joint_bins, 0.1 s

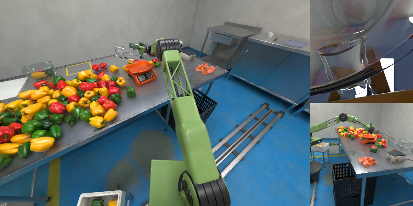R joints -14 60 56 105 99 67, 1027 473 1121, -25 92 29, -96 -27 2, 21. Torso joints 528. Base. Camera 20 198 1449, 68 3 -73, 4 -100 0

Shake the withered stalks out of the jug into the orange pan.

129 129 129 133 132 127 3 128 128 128 128
